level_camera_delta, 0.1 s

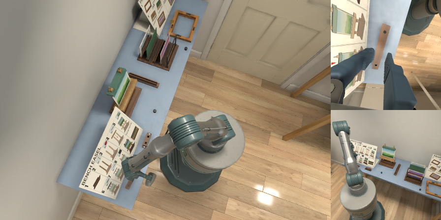R -32 1456 137, 7 100 -4, 91 -8 -41, 30. Base. Camera 1525, 8 94 33, 100 -9 0

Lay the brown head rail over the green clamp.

R499506499
